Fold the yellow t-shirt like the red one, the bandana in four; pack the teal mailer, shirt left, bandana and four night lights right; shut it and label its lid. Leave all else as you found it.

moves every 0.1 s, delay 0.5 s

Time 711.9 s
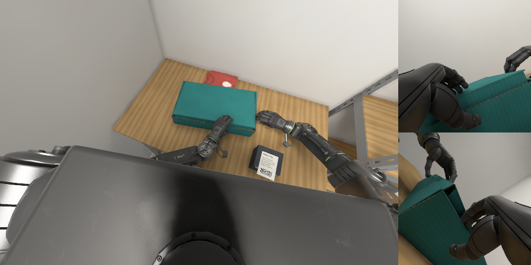C565 R580653338447565553429431514040t512513604i518565605m504566605r489566603l477568592e608595258 L539648327560564548486568428047t512490605i518431605m503430605r490429602l477429591e439621267

R499502499i500492499
Lr500506500
hold
R499501499i500492499 L499501500r500506500
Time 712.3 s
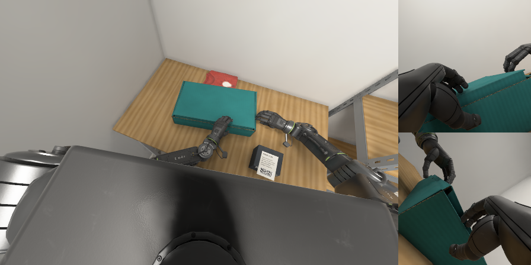C565 R580653338447565554429431514040t512513604i518566606m504566605r489566603l477568592e608595258 L538649328560563549486569429047t512490605i518431605m504431605r490429602l477429591e439621267

L499503500
L499504500
Ri500492499 L500505499
L500505499
L499506499
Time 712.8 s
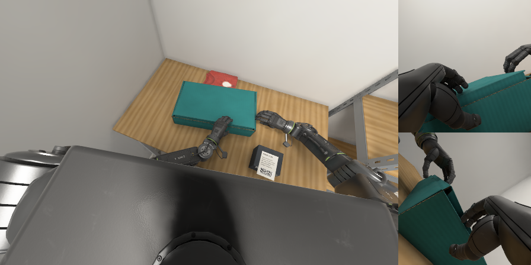C565 R580653338446565554429431514040t512513604i518565605m504566605r489566603l477568592e608595258 L538649327561563549486569429047t512490605i518431605m503431605r490429602l477429591e439621267

R500502499i500493499 L499506500
L499506500r500503499
L500505500
L500505499r499502500
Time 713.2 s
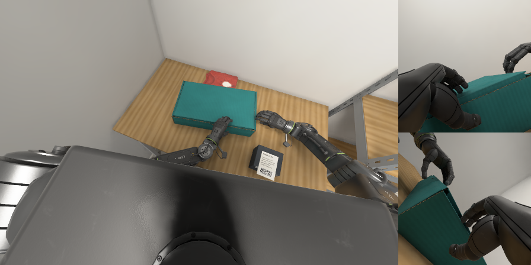C565 R580653338447565553429431514040t512513604i518565605m504566605r489566603l477568592e608595258 L538650328561563549486569429047t512490605i518431605m503431605r490431602l477429591e439621267

L499504499r499502500
L499504500
L499505500r500502500
L499506501
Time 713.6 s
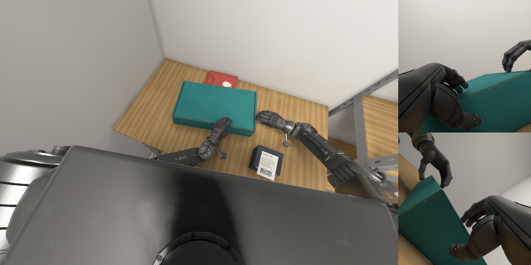C565 R580653338447565553429431514040t512513604i517565605m504566605r489566603l477568592e608595258 L538652328561563549486569429047t512490605i518431605m503431605r490432602l477429591e439621267

L500506501r499503500
L500500500500500500500
L500499501m500501500r498505501
L500499501499500500500r498506501
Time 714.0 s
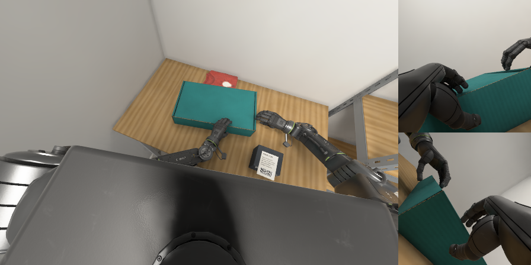C565 R580653338447565554429431514040t512513604i517565605m504566605r489566603l477568592e608595258 L538653327561563549486569429047t512490605i518431605m503431605r490430602l477429591e440621268

hold
Lr499505500
hold
L499501501
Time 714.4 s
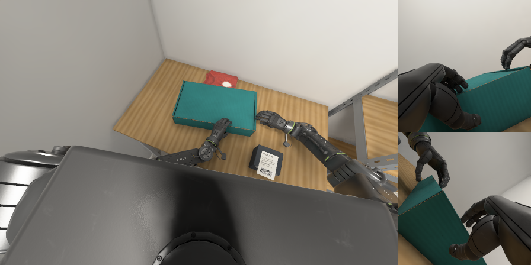C565 R580653339447565554429431514040t512513604i517565605m504566605r489566603l477568592e608595259 L539654327561562550486570430047t512490605i518431605m503429605r490428602l477429591e440621268

R500501499i501493500 L499500501r500505500
R500499499 L499499501
R501495498 L499496501
R502490498 L499493500
R504484497 L499489498
R505479496i500498499 L499486497r500501500
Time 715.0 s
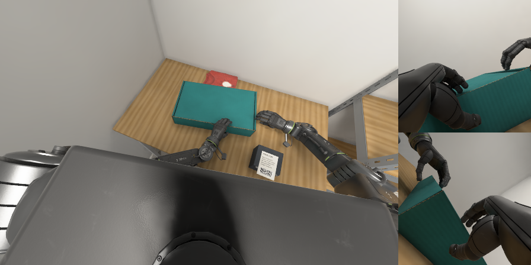C565 R580653338447565553429431514040t512513604i517565605m504566605r489566603l477568592e608595258 L539653327560562550486570430047t512490605i518431605m503431605r489430602l477429591e440621268

R505477496501501501500i500505500 L498484497r500497500
R506479495501503501500i499506500 L498483498500500501500t501499500i500501500m500501500r500498500l500501500
R506482495502505503500i499505500 L496482501499501502500t501496500i500502500
R507485493503508504500m500499500l500499500 L494481503498503503500t500499500i500501500r500501500l500502500
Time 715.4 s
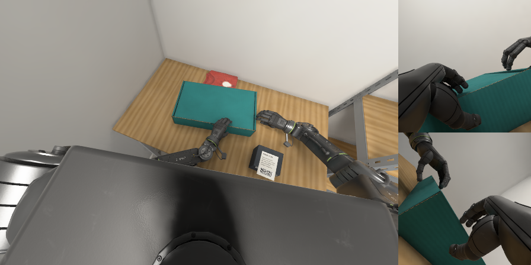C565 R581652338447566553429431514038t512513604i518561606m504566605r489566603l477568592e609594257 L538653327560563549486569429047t512490605i518431605m503431605r489433602l477429591e440621267

R508485491504511506500 L490480507497505504500t500498500i500501500m500501500l499502500
R509485489504514506500 L485479510497506505500t500492499i500505500m500503500r500503500l499503500
R508485487505515507500 L480480514497506506500t500498500i500503500m500503500
R508486485505516507500 L476480517497506506500t500494500i500504500r500503500l500503500
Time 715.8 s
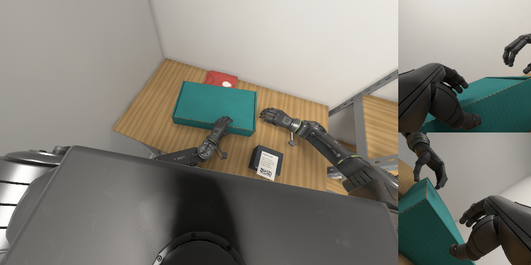C565 R583645337447565554429431515039t512513604i518563605m504566605r489566603l477568592e613590253 L538648327560563549486569429047t512490605i518431605m503431605r489432602l477429591e438621266

R507487483505516508500 L474482519496506506500t500501500i500501500r500501500
R507488482505516508500 L472484520496506506500t500499500i500501500m500501500r500503500l500503500
R505488481506516508500 L472487521496506506500t500492498i500505499m500504499e470473533
R504489479506516508500t500501500i500499500r500499500 L472490521497505506500t500498500i500503500m500504500r500503500l500503500e472471531
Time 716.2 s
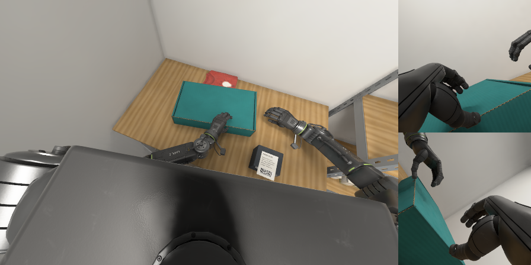C565 R586640335451561562435427520039t512513604i517565605m504565605r489566603l477567592e617588245 L535642328559567544480566427040t513486604i518433605m503432605r489433602l477432591e433620269

R503491478506516508500 L474492521497505505500t500498500m500501500
R502492477506516508500 L476495520497505506500t500503501m500500501
R501493476506516507500 L478496520497506506500t500501500m500501500r500502500l500501500
R500494475506516507500m500499500l499499500 L478497520497506506500t500493499i500504499m500503499r500502500l500502500
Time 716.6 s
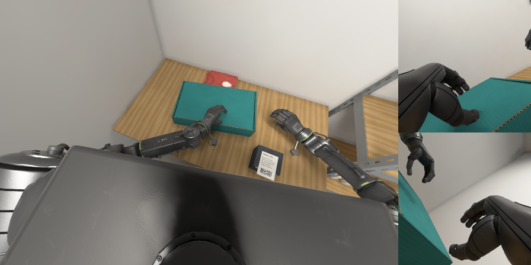C565 R589635330458553574446420527039t512513604i517565605m504565605r489566603l477567592e619587234 L527636334557573537470561427035t513484604i518436605m503435605r489436602l477435591e423613279

R498495475506516507500 L478498520497506505500t500498500i500503500m500504500r500502500
R497496475506516508500 L478498520496505505500t500496500m500502500r500502500l500502500
R496496474506516508500e484508471 L479497521496505505500t500502500i500499500r500501500
R495497474506516508500t500501500 L480497522496505506500t500499500i500501500m500501500r500502500l500502500
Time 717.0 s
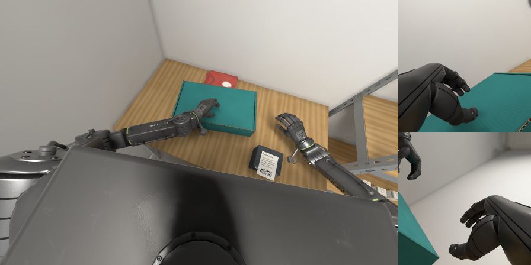C565 R591632324468545584459414531038t513514604i517564605m504565605r489565603l477567592e618587223 L519633341554578531462556427029t513480604i518439605m503437605r489439602l477438591e415604288

R493498474505516507500 L480498523497505506500t501494498i500504499m500503499
R492499473504516507500r500499500l500499500 L480498523497505506500t500499500i500502500m500503500r500502500l500502500
R489501468501516506500t500503500i500499500m500499500 L479498523497506506500t500498500m500501500
R486502463500516505500t500501500i500500501 L479498524497506506500t499504502i500498501
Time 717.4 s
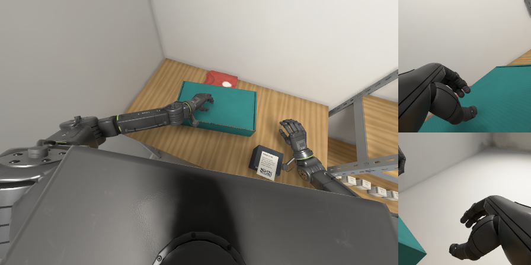C565 R591630316481537591472409532038t513514604i517564605m504564605r489565603l477566592e615588212 L512633348551583524453550427023t513477604i518442605m503441605r489441602l477440591e409595295

R482504456498515504500t500503500i500499500 L480498524497505506500t500502500i500499500r500502500l500502500
R480505450498515504500t500499500r500499500l500499500 L481498524497505505500t501492498i500505499m500503499r500502500l500502500
R478507446498515504500t500499500 L483498522497504505500t500498500i500503500m500503500
R477509445498515504500t500499500m500499500e465492463 L484498521497504505500t500496500i500502500m500501500r500501500l500501500
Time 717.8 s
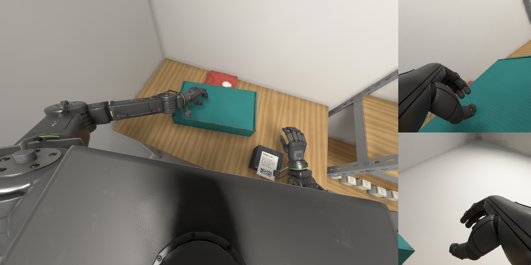C565 R590629307495531595486406530037t513515604i517564605m504564605r489565603l477566592e608591202 L505633355547587518446544428017t513474603i518445605m503443605r489444602l477442591e406585302

R477511447498515504500i500499500e465493468 L487498518498503505500t499504501i500499500r500501500
R478512450498514504500t500501500r500499500l500499500 L488498516498503504500t499500500i500501500m500501500l500501500
R479515455498512503500t500503500 L490499513498503503500t500494498i500504499
R480519459498510502500t500501500i500501500 L492499510t500500501i500502500m500502500
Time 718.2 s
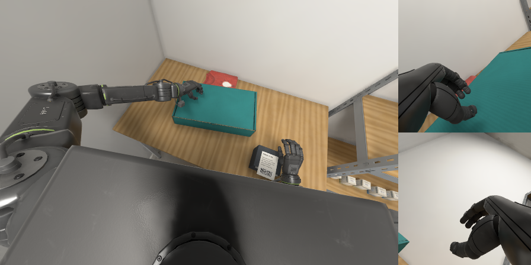C565 R586630294511533594497406534034t513517604i517563605m504563605r489564603l477565592e599592189 L499633363542590512439538431018t513475604i518444605m503444605r489446602l477444591e406573309

R483522465499507502500t500502500i500499500m500499500 L494499507499501502500t501496499m500501500
R487523472499506502500t500501500i501500500r500499500l500499500 L497499504t500504501i500498501m500500501
R491523482t500503500i500499500 L498499502t500502501i500500501m500501501
R495522491499503501500t499500500e479511501 Lt500503501m500501500
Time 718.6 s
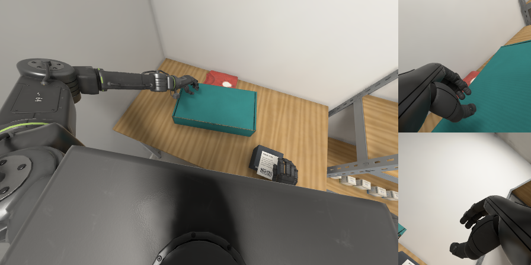C565 R580633278523536590506407536034t513516604i517563605m504562605r489563603l477565592e587589178 L495632369538592508434533432015t513474604i518446605m503445605r489447602l477445591e410562315

R498520497t500499500i500499500e481512502 L500499500
R500517500t500499500e486511504
R500513500
R501509500
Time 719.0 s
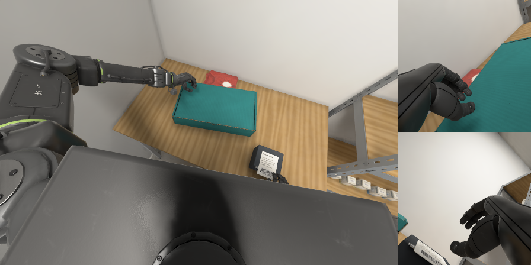C565 R573640264533539586513408536031t513518605i517562605m504562605r490562603l477564592e578589173 L492632373536593506432530433010t513471604i518448605m503447605r489447602l477445591e412557317

R501505500
hold
hold
hold
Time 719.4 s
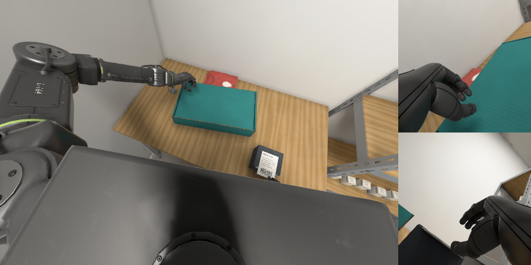C565 R572647262535539585515408536031t512518605i518561605m504561605r490562603l477563592e572593174 L492632374536593505432530433013t513474605i518448606m503448605r489447602l477445591e413557318

hold
hold
L501499498
hold
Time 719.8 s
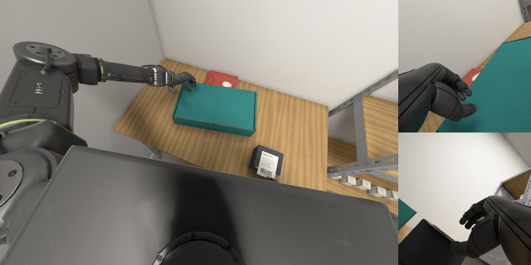C565 R572650262535540585515408537031t512518605i518561605m504561605r490562603l477563592e571595175 L492632374536593505432530433013t513474605i518448606m503448605r489447602l477445591e413557318

L501499498
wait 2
Rt500501500i500501500r500499500l500499500
R500501500t501506499i500498500m500499500
R501502502t500501500m500498500r500498500l500498500
R502502503t500504499m500499500
R502503504t500498500i500501500
R502503505501501500500t500499500i500499500m500498500r500498500l500499500
R503503505t500502500m500499500
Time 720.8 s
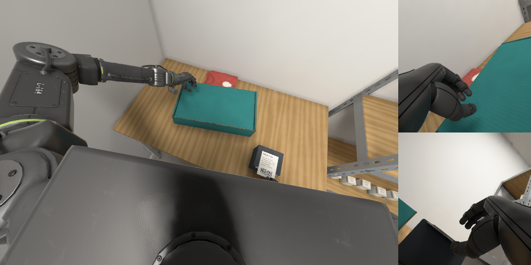C565 R572650262535540585515408537031t512518605i518561605m504561605r490562603l477563592e571595175 L492632373536593505432530433013t513474605i518448606m503448605r489447602l477445591e413557317

R503503505t500500501m500499500
R503503505t500504500i500499500m500499500r500498500l500498500
R503502506t500499500i500500501l500499500
R503502506t500503499i500499500l500498500
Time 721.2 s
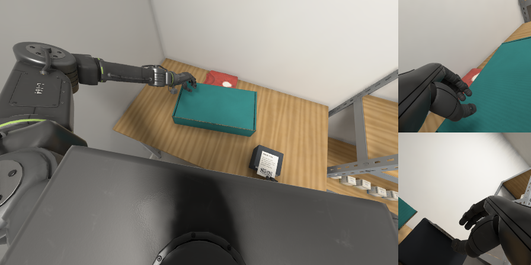C565 R573651263535540585515408537026t513522604i518559605m504560605r490560603l477561592e571595176 L492632373536593505432530433013t513474605i518448606m503448605r489447602l477445591e413557317

R503502506t501510497i500495499m500497499l500499500
R503502505t500499500i500499500m499500500r500499500l500498500
R503501505t500504499i500497499m500499499
R503501505t499496502i500500501m500499501
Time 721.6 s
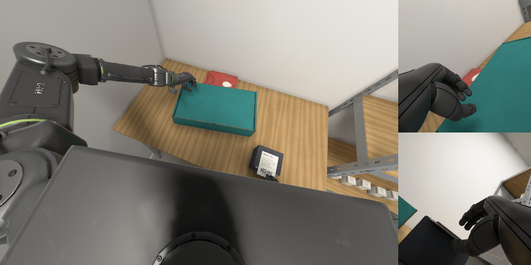C565 R574652265536539585515408536024t513522604i518558605m504558605r490558603l477560592e571597177 L492632373536593505432530433013t513474605i518448606m503448605r489447602l477445591e413557317

R502501505t500501500i500499500m500499500r500499500l500499500
R502501504t501508498i500495499m500498500
R501501503t500499500i500499500m499500500
Rt500504500i500497500m500499500
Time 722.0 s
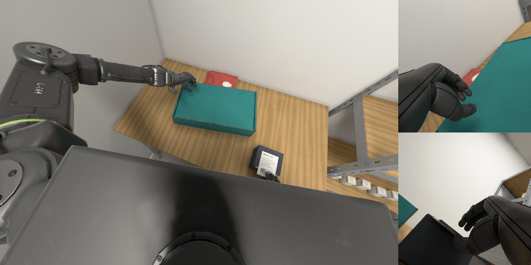C565 R575652267536539585515408536016t513528603i518555605m504556605r490556603l477558592e571599178 L492632373536593505432530433013t513474605i518448606m503448605r489447602l477445591e413557317

Rt499494502i500502501
hold
hold
Rt500502500i500498500m500499500r500497500l500498500
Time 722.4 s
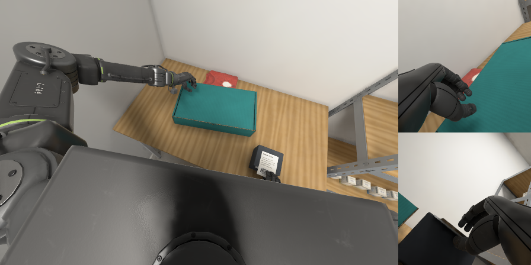C565 R576653269536539585515408536014t513528603i518554605m503556605r490555603l477557592e571600180 L492632373536593505432530433013t513474605i518448606m503448605r489447602l477445591e413557317

Rt500506500i500495500m500496501r500494500l500495500
Ri500494500r500494500l500495500
Rt500505500i500494500m500495500r500494500l500495500
Rt500505500i500494500m500494500r500494500l500495500
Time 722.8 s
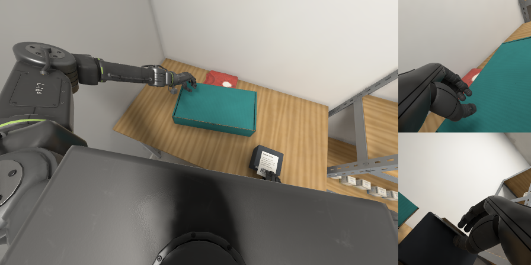C565 R576653270536539585515408536016t513526604i518553605m503555605r490555603l477557592e571600180 L492632373536593505432530433013t513474605i518448606m503448605r489447602l477445591e413557317

Rt500505500i500494500m500494500r500494499l500495500
Rt500505500i500497500m500494500l500495500
Rt500504498i500495498m500499499r500497499l500493500
Rt501512495i499491497m500497498r500498499
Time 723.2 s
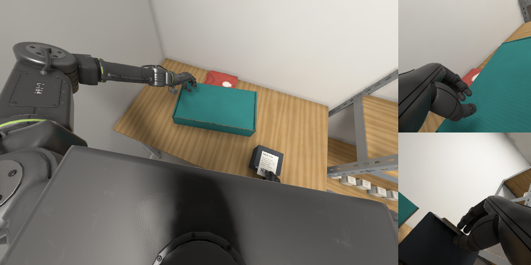C565 R576653270536539585515408536009t513529605i518550606m503552606r490550603l477553592e571600180 L492632373536593505432530433013t513474605i518448606m503448605r489447602l477445591e413557317

Rt503520491i499488495m500495497r501497499
Rt503522490i499487494m500494497
Rt503520490r501497499
Rt502519491m501495497r500496498
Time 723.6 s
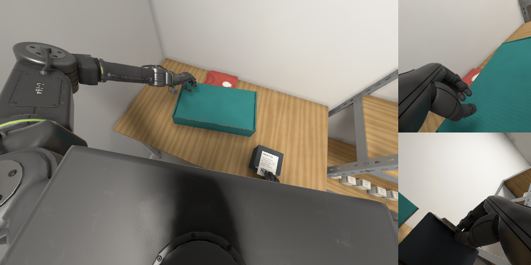C565 R576653270536539585515408536000t512533605i518546607m503546606r489544602l477547592e571600180 L492632373536593506432530433013t513474605i518448606m503448605r489447602l477445591e413557318

Ri495486494
hold
R499500499
R500499500
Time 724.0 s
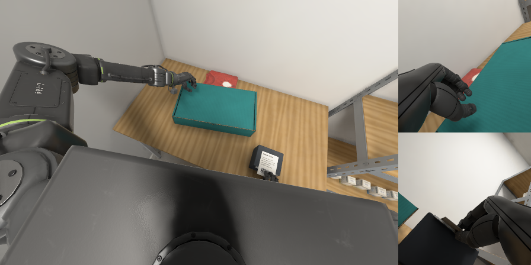C565 R576653270536539585515408536000t513536604i520545606m503545605r490544602l477541592e571600180 L492632373536593505432530433013t513474605i518448606m503448605r489447602l477445591e413557318

R500498500i494485493
R500496501
R500495501
R500493502500499500500
R501493502m500497499l501498499
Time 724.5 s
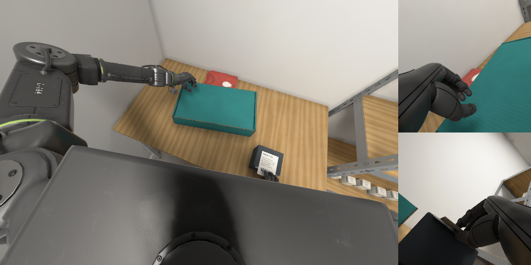C565 R576653270536539585515408535000t513535604i522544606m504545605r489544602l477541592e571600180 L492632373536593505432530433013t513474605i518448606m503448605r489447602l477445591e413557318

R501493502
R501493502
R501493502
R501493502
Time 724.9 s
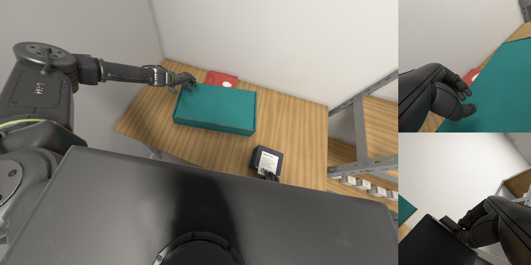C565 R576652270536539585515408536000t513535604i520543606m504544604r489543602l477542592e572599179 L492632373536593506432530433013t513474605i518448606m503448605r489447602l477445591e413557318

R501492502
R501492502
R501493502t503518491i496486493m500495497l499501500
R501493501
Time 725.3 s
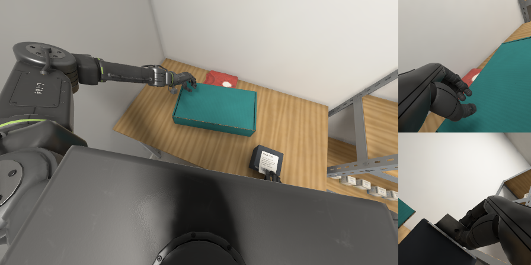C565 R576649271535539585515408536000t513536604i520543606m503544605r489542601l478540591e572598179 L492632373536593506432530433013t513474605i518448606m503448605r489447602l477445591e413557318

R501493501m501493496
R501492501
R501492501
R501493501
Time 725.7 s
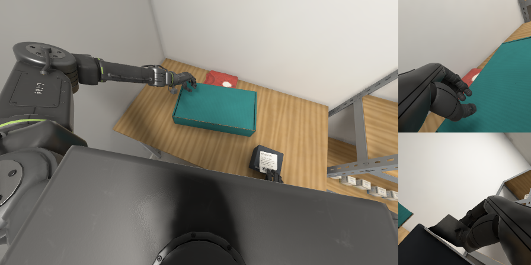C565 R576647272535539585515408536000t512536603i520542605m503546606r490540601l478540591e573597177 L492632373536593505432530433013t513474605i518448606m503448605r489447602l477445591e413557317

R501493501
R501493501500500499500
R501493501
R501492502t505518492
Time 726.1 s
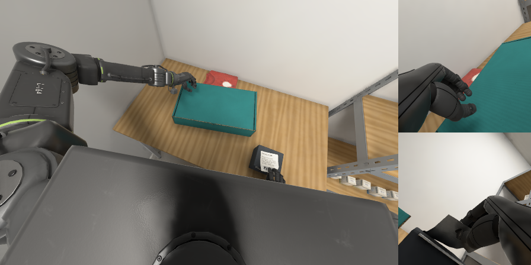C565 R577644272535539585515408536000t512537603i519543605m504546605r490540601l477541591e573596177 L492632373536593506432530433013t513474605i518448606m503448605r489447602l477445591e413557317

R501493502
R501495501
R500496500
hold
